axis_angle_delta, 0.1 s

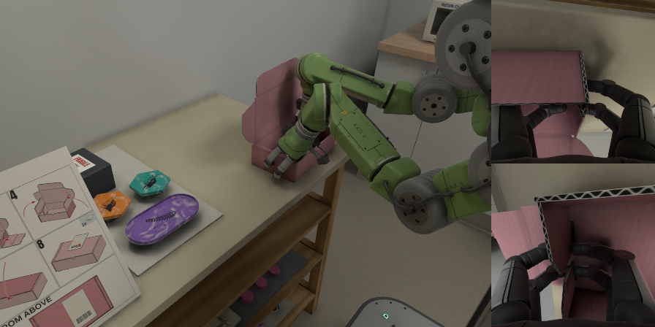R 511 -112 3, 1 -22 -98, -4 97 -22, 0, tips 19 -11 129, 18 4 127, -18 7 128, -18 -8 129. L 481 105 20, 44 6 -90, -7 100 3, 28, tips 18 21 129, 18 -23 128, -18 -16 129, -18 16 128. Base. Camera -2 785 603, 54 -62 -57, -75 -67 1

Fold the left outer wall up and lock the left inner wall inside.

right position: -0.1 0.0 -0.3; rotation: -0.94 0.30 -0.18 1.1; thumb: 0.0 1.6 -1.2; index: -0.1 -2.1 -1.7; middle: -0.1 -2.4 -1.9; ring: 0.0 2.8 -2.4
left position: 0.0 0.3 -0.1; rotation: 0.61 0.77 0.15 0.3; gripper: 1.8; thumb: 0.0 -0.5 -0.1; index: 0.0 0.6 -0.2; middle: 0.0 1.0 -0.4; ring: 0.0 -0.7 -0.2
base: 0.0 0.0 0.0
